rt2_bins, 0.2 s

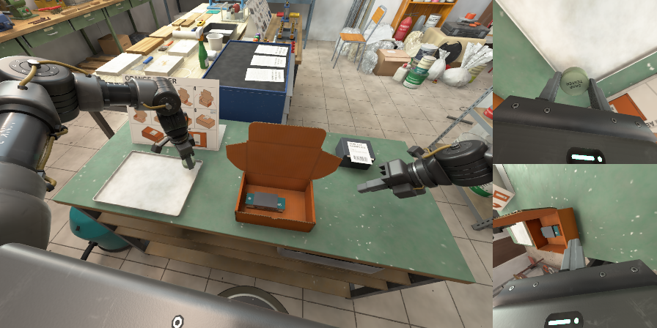R 484 -251 169, 11 57 -81, 4 -82 -57, 0. L 555 345 64, 0 0 -100, 71 71 0, 50. Base. Head 12 50. Camera 126 16 630, 63 13 -77, 21 -98 0

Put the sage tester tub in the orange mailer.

0 128 128 128 128 128 128 255 100 111 148 128 128 76 157 128 128 128 128 128
